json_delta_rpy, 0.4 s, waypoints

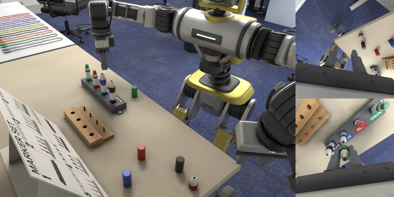R 325 -305 164, 0 0 -100, -61 -80 0, 24. L 453 322 210, -31 -22 -92, 58 -82 0, 35. Base. Camera 854 387 601, -62 -54 -57, -66 75 1

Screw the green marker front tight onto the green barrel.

{"right": {"position": {"x": -11.2, "y": -119.5, "z": -8.4}, "rotation": {"roll": -0.2, "pitch": 0.0, "yaw": 5.3}, "grip": 0.13}, "left": {"position": {"x": -0.2, "y": -0.1, "z": 0.3}}, "base": {"forward": 0.1, "left": -0.1, "turn_left": 0.0}}
